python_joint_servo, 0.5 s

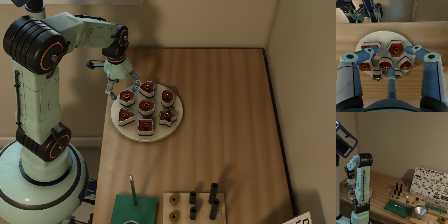R joints -57 -7 133 -14 48 7, 164 253 905, 1 1 -100, 52 86 2, 69, tips 0 -43 147, 37 21 147, -36 21 147. Torso joints 143. Base. Camera 334 -651 1987, -1 60 -80, 100 1 0
arm.servo_j([-1.000, -0.116, 2.314, -0.237, 0.831, 0.121])
arm.gripper.move(0.069)
arm.move_thumb(0.000, -0.043, 0.147)
arm.move_index(0.037, 0.021, 0.147)
arm.move_middle(-0.036, 0.021, 0.147)
torso.move(0.143)
base.move(0.000, 0.000, 0.000)

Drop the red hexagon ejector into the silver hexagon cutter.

arm.servo_j([-1.062, -0.346, 2.334, -0.208, 1.053, 0.128])
arm.gripper.move(0.104)
arm.move_thumb(0.000, -0.060, 0.146)
arm.move_index(0.052, 0.030, 0.146)
arm.move_middle(-0.051, 0.030, 0.146)
